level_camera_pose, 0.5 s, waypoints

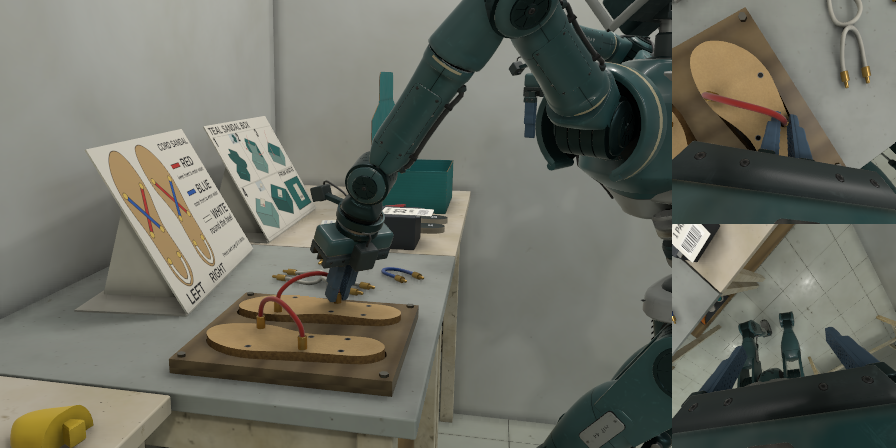R 449 115 1467, 0 100 0, 68 0 74, 110. L 2 326 995, -22 91 36, 85 0 52, 11. Base. Camera 375, 0 21 98, 100 0 0
R612529617500600500568500574110 L501581499478591536585500552011 B500500500

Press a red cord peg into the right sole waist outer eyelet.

L501585499479592534585500552000
